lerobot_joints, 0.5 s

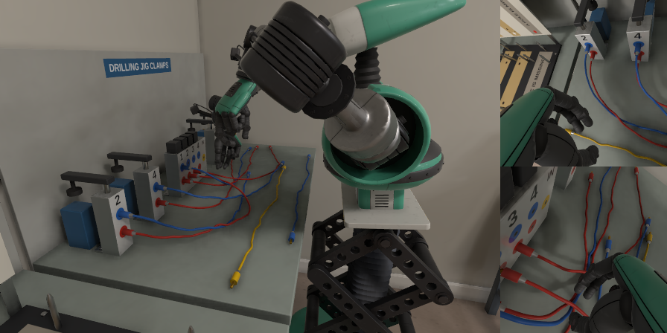R joints 116 28 -110 101 -86 95 -13, 478 -93 958, 12 27 -95, -8 -96 -28, 25, tips 15 27 124, 24 66 126, 6 67 125, -10 40 66, -22 39 59. L joints 145 53 -102 131 -71 100 -62, 342 142 1126, -15 -23 -96, -69 -67 27, 25, tips 15 -27 124, 24 -66 125, 6 -67 125, -10 -40 66, -22 -39 60. Torso joints 245. Base. Camera 138 804 1310, 24 -91 -35, -97 -25 0
{"right_j1.pos": 115.9, "right_j2.pos": 28.0, "right_j3.pos": -109.8, "right_j4.pos": 101.5, "right_j5.pos": -85.8, "right_j6.pos": 95.2, "right_j7.pos": -13.0, "right_grip.pos": 26, "right_thumb_x.pos": 14.7, "right_thumb_y.pos": 26.9, "right_thumb_z.pos": 124.1, "right_index_x.pos": 23.8, "right_index_y.pos": 66.5, "right_index_z.pos": 125.8, "right_middle_x.pos": 6.2, "right_middle_y.pos": 66.8, "right_middle_z.pos": 125.4, "right_ring_x.pos": -10.2, "right_ring_y.pos": 40.0, "right_ring_z.pos": 65.7, "right_little_x.pos": -21.6, "right_little_y.pos": 39.5, "right_little_z.pos": 59.4, "left_j1.pos": 145.4, "left_j2.pos": 53.3, "left_j3.pos": -102.2, "left_j4.pos": 130.6, "left_j5.pos": -71.5, "left_j6.pos": 100.2, "left_j7.pos": -61.6, "left_grip.pos": 26, "left_thumb_x.pos": 15.3, "left_thumb_y.pos": -27.0, "left_thumb_z.pos": 124.2, "left_index_x.pos": 23.7, "left_index_y.pos": -66.2, "left_index_z.pos": 125.0, "left_middle_x.pos": 6.4, "left_middle_y.pos": -67.0, "left_middle_z.pos": 124.9, "left_ring_x.pos": -9.9, "left_ring_y.pos": -40.4, "left_ring_z.pos": 66.2, "left_little_x.pos": -21.7, "left_little_y.pos": -39.4, "left_little_z.pos": 59.7, "t1.pos": 245.1, "forward.pos": 0.0, "left.pos": 0.0, "turn_left.pos": 0.0}

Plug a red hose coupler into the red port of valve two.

{"right_j1.pos": 108.8, "right_j2.pos": 19.3, "right_j3.pos": -111.1, "right_j4.pos": 77.8, "right_j5.pos": -89.3, "right_j6.pos": 91.8, "right_j7.pos": -26.6, "right_grip.pos": 26, "right_thumb_x.pos": 14.6, "right_thumb_y.pos": 27.2, "right_thumb_z.pos": 124.9, "right_index_x.pos": 23.8, "right_index_y.pos": 66.4, "right_index_z.pos": 125.8, "right_middle_x.pos": 6.1, "right_middle_y.pos": 67.4, "right_middle_z.pos": 125.7, "right_ring_x.pos": -10.2, "right_ring_y.pos": 40.0, "right_ring_z.pos": 65.8, "right_little_x.pos": -21.0, "right_little_y.pos": 39.6, "right_little_z.pos": 58.5, "left_j1.pos": 145.5, "left_j2.pos": 53.3, "left_j3.pos": -102.0, "left_j4.pos": 130.7, "left_j5.pos": -71.3, "left_j6.pos": 100.2, "left_j7.pos": -61.5, "left_grip.pos": 25, "left_thumb_x.pos": 15.3, "left_thumb_y.pos": -27.1, "left_thumb_z.pos": 124.2, "left_index_x.pos": 23.8, "left_index_y.pos": -67.0, "left_index_z.pos": 125.1, "left_middle_x.pos": 6.4, "left_middle_y.pos": -66.9, "left_middle_z.pos": 125.0, "left_ring_x.pos": -9.9, "left_ring_y.pos": -40.4, "left_ring_z.pos": 66.2, "left_little_x.pos": -21.6, "left_little_y.pos": -39.4, "left_little_z.pos": 59.8, "t1.pos": 245.1, "forward.pos": 0.0, "left.pos": 0.0, "turn_left.pos": 0.0}
